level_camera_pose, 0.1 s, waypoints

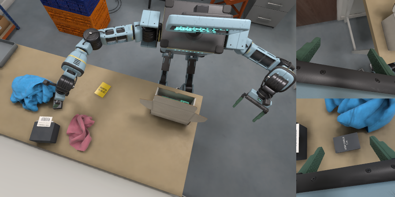R -554 1000 442, -60 80 -5, -9 -1 100, 106. L 527 897 313, -38 83 -42, -74 0 67, 110. Base. Camera 1848, 1 92 40, 100 -1 0
R361750361440580495491499600106 L632724328462583458426500567110 B500500500

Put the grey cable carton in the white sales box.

R359755361
